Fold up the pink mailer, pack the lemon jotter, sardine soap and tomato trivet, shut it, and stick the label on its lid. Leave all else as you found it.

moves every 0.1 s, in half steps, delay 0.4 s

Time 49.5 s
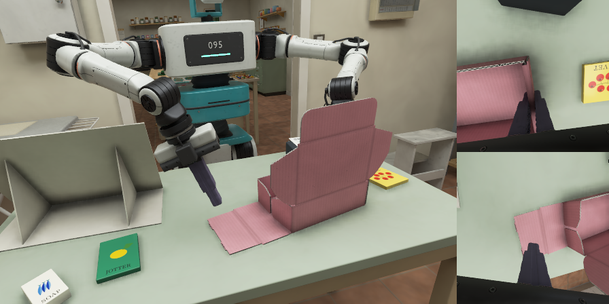C522 R487585383535593504593464503000e404500421 L577600421506599487591500541009e605516494

R483506484512512479500 L504500502495500512500
R489504489507508487500 L502500500497498508500
hold
hold
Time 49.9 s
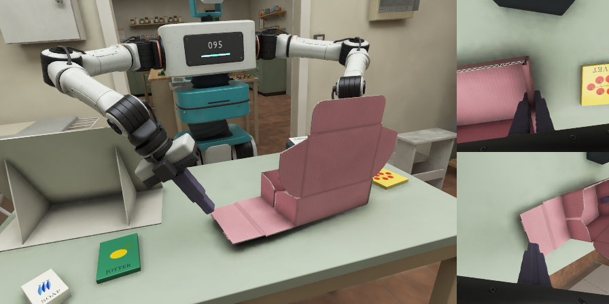C522 R483587379550586510586451490000e398508423 L578600421498599483591509541009e607516499

hold
hold
hold
R502498502
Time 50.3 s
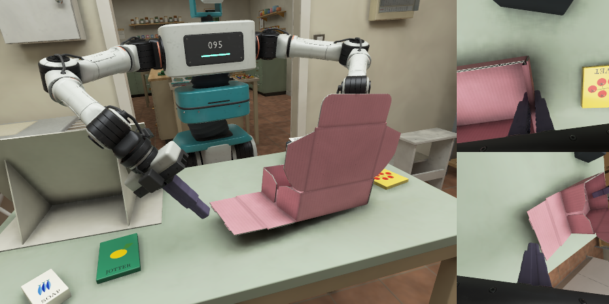C522 R481588377557581511581445483000e395512424 L578600421494598482590514542009e609516502

R502498504
hold
hold
hold
Re502490498
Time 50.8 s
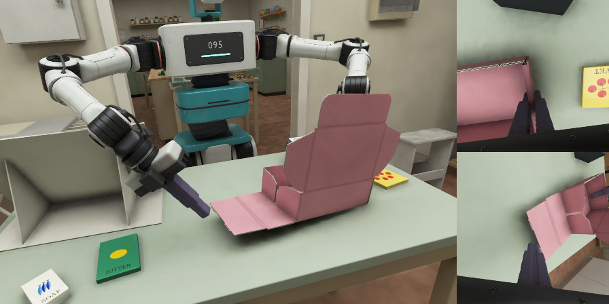C522 R481587378557581511582445483000e395512424 L578600421494598482590513542009e609516502

Re506472497
Re511466493
Re513464493
Re515466495 Le500500500
Re517462496
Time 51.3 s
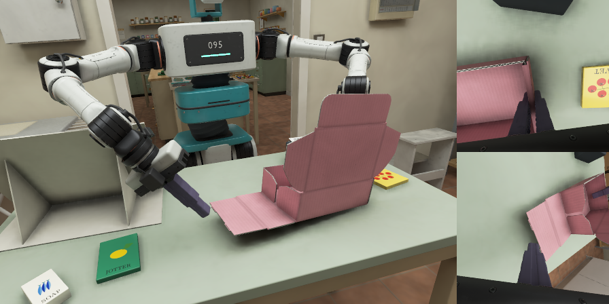C522 R481587378557581511582445483000e394511424 L578600421494598482590513542009e609516502

Re518466496
Re520466496
hold
hold
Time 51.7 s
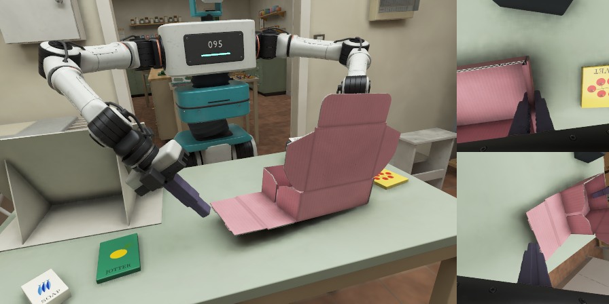C522 R481587378557581511581444483000e397503423 L578600421494598482590513542009e609516502

R500524502
R500546502e500542496
R510550505e500550496
R520542504e508542499
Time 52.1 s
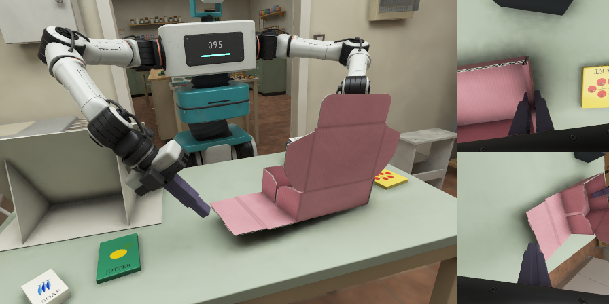C522 R481587378557581511582445483000e401497422 L578600421494598482590513542009e609516502

R526538505e514536497
R527532507e514534497
R527506509498498500500e506520499 L498500500502500496500
R527478511496494500500 L496500500505500490500
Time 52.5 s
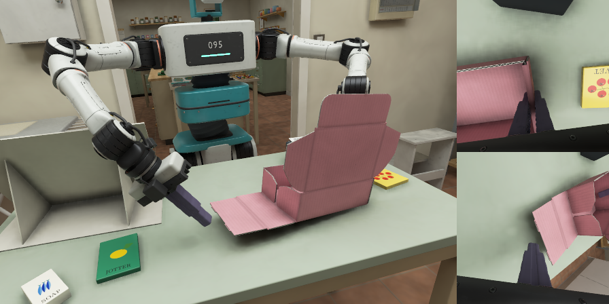C522 R482595379557581511582445483000e401504422 L578600421494598482590513542009e609516502

R529456511494492499500 L496500500505502488500
R533446515494492497515 L492500497505502490500
R529438517494490495500 L492500497505502492500
R525440516497490494530 L494500497503500494500
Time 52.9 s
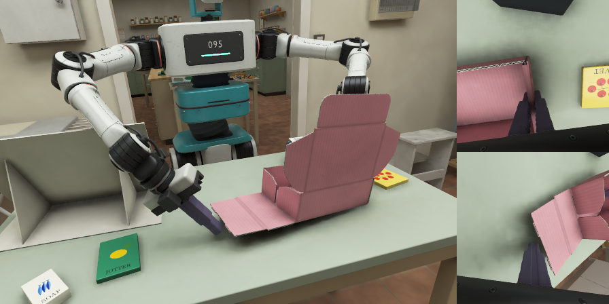C522 R488601380557581511582445484000e404511421 L578600421495598482590512542009e608516501

R534458519497490492500 L496504500
R546480523497490492526 L500506500
R554498525497490490500e523508494
R556510526497490490507e525512494 L498506500502502500500
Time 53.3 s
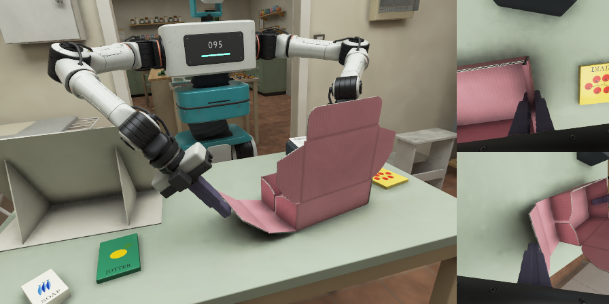C522 R493589383558581511582443492000e403505421 L578600421504599487591502542009e606516496

R554514523495492493500
R550516523492492497500
R546514521492490497500
R542510518492490499500
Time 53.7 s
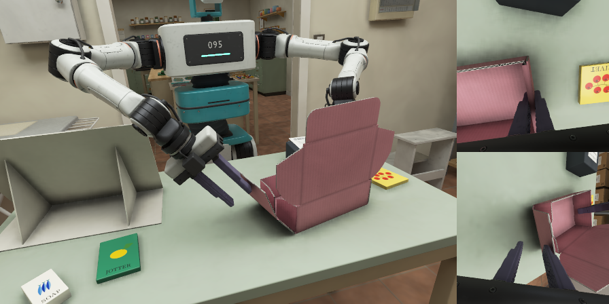C522 R502584387562577513578438499042e405504421 L577600421506599487591500542009e606516495

R537504516490490499500
R533504515488486497500
R535504515488482497500
R538506518486482499500
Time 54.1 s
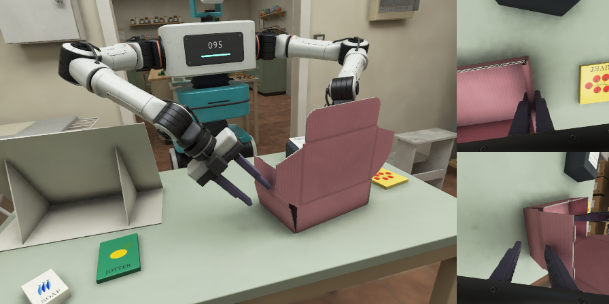C522 R513587392564576514576435508049e411506419 L577600421507599487591500542009e605516495

R538510520486484501500
R534518517487488505500 L496506500
R521526510489492515500
R510528505488498523496e556462501
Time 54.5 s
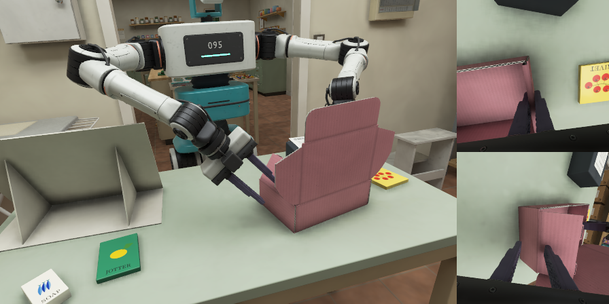C522 R520588395564576514573435521048e416508419 L577600421506599487591500542009e606516495

R504530500487500527500e566456504
R500528500487500529488e569458509
R496526498485500533500e567468513
R492526495485500535479e567482515
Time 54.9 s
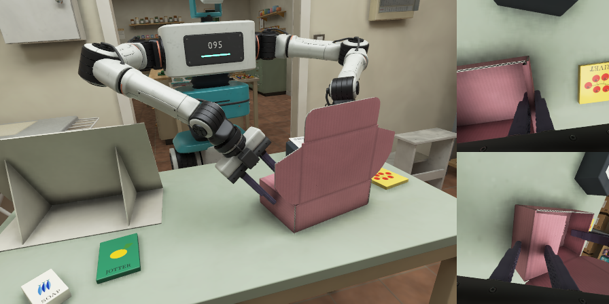C522 R527590399559580512573441534049e424506418 L578600421507599487591499542009e606516495

R494524497485500535500e563494516
R496520498485500533497e561500518
R488512495487500527500e551498515
R485502490490500521500e531498511
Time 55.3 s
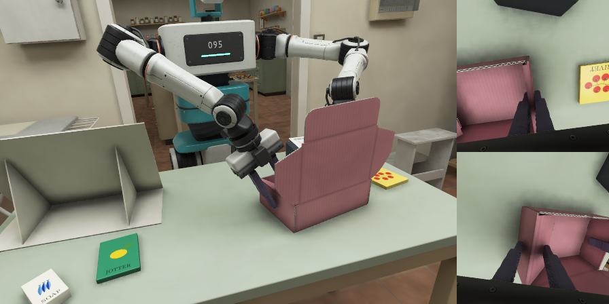C522 R527595399544590505582458538044e438498420 L578600421507599487591499542009e605516495

R483496490492502515500e512500505
R485494490495502512500e504502502
R489494493
hold
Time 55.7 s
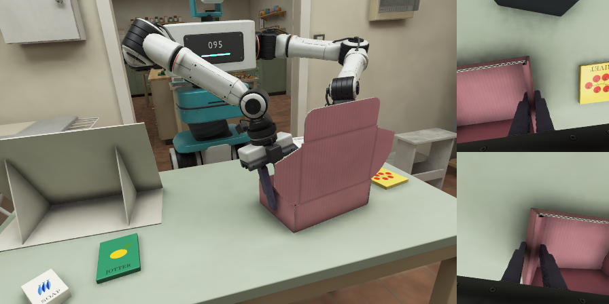C522 R525599398518598493590487542028e451496424 L577600421506599487591500542009e605516495

hold
hold
R492500495500500502471
hold
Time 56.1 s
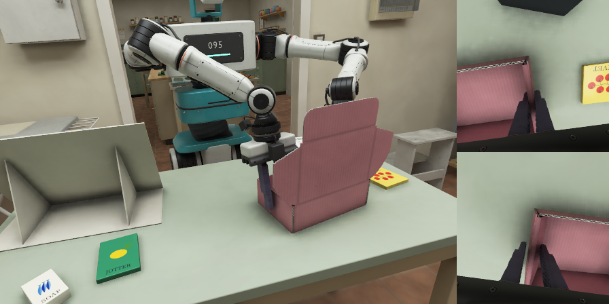C522 R523598397510599489591496541029e453497425 L576600421505599487591501542009e605516495

hold
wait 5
R491500493
hold
R493504493495500510500
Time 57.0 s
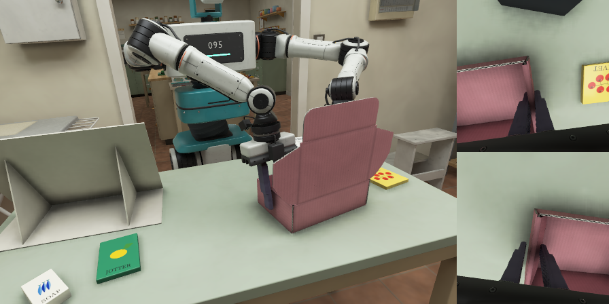C522 R523598397510599489591496541029e453497424 L576600421505599486591501541009e605516495

R496512496492500521500
R496518496487498529500e558526526
R490522495485498533500e556538527
R488526497487500529500e548540525
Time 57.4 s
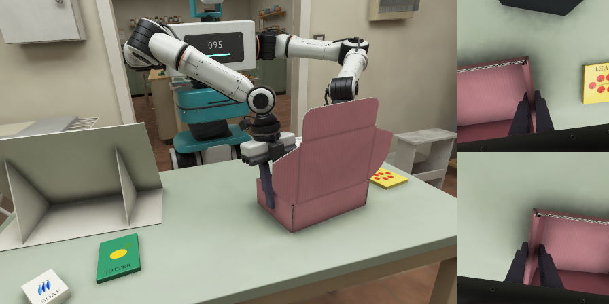C522 R523598397510599489591495541021e453497424 L576600420505599486591501541009e605516495

R488526497490500521500e532534517
R490528497497498506500
R494530499507498489500
R496530502510500481500
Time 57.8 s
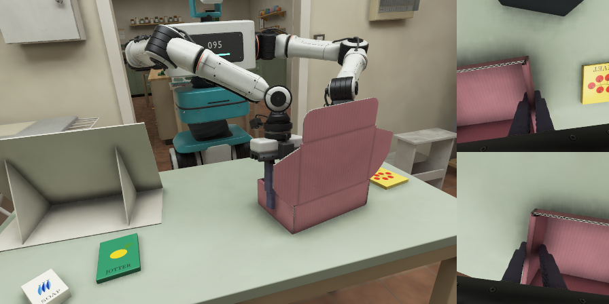C522 R524599397494598482590513541028e462500428 L576600421506599487591500542009e605516495

R496528502507500487500
R494526499500500504500
R490526497492500521500
R488526497487500529500
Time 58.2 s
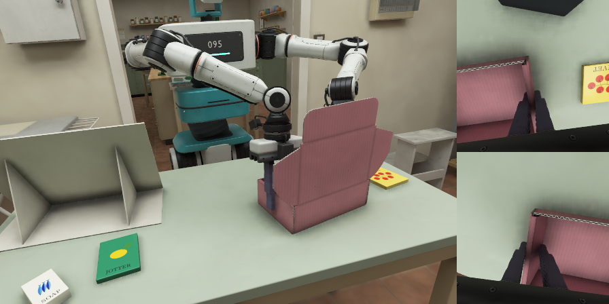C522 R524599397500599484591507542026e460502427 L576600421506599487591500542009e605516494

R486524497487500529500
R488522497492500523500
R488520497
hold
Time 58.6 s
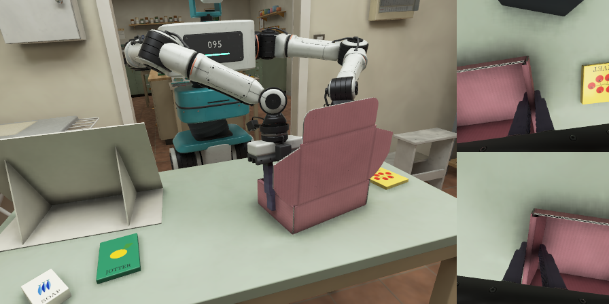C522 R524600397499599484591508541027e458502426 L576600421506599487591500542009e605516495

hold
R492512499502500500500
R496506500505500490510
R498504502505500492508
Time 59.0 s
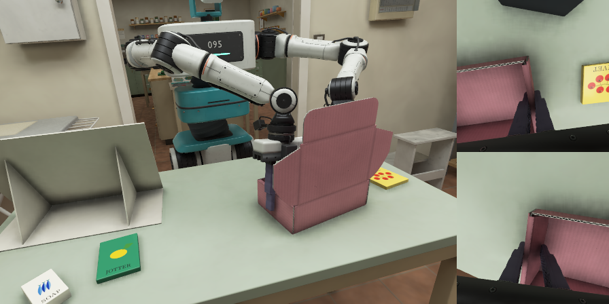C522 R523600397491598480590516541031e464504430 L576600421506599487591500542009e605516495

hold
hold
hold
hold
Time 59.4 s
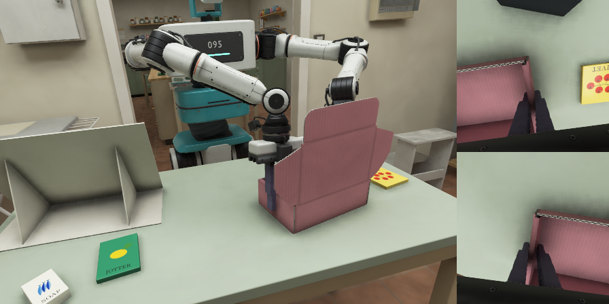C522 R523600396497599483591510541016e459502427 L577600421506599487591500542009e605516495

R502500500500500498494
R510498503510500475500
R516492506520500456500
R504490500513500473500
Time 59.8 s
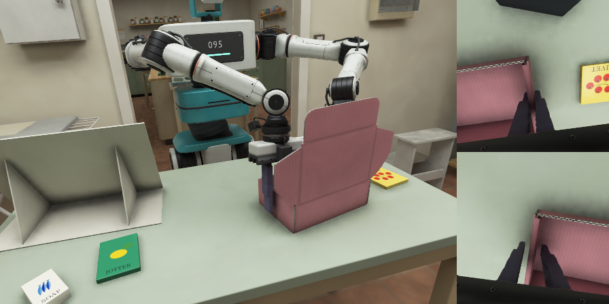C522 R523600397497599484591510541034e459503427 L577600421506599487591500542009e605516495

R492494495500500502500
R490494495495500514500
R488494495495500512472
R490496495
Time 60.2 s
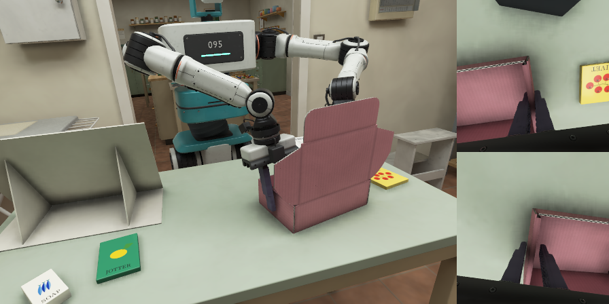C522 R524599397516598492591489541028e450503423 L577600421506599487591500542009e605516495

hold
hold
hold
hold
